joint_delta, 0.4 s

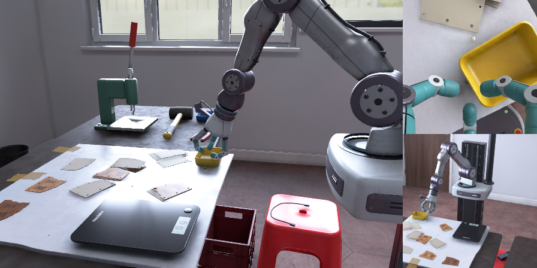R joints 23 39 120 -3 128, 442 -159 49, 37 -16 -92, -83 -51 -25, 24, tips 0 -19 111, 16 9 112, -16 9 111. Torso joints 556. Camera 280 730 389, 19 -93 -30, -98 -20 0

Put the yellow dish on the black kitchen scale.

R500506510473512501t500500500i500500500m500500500
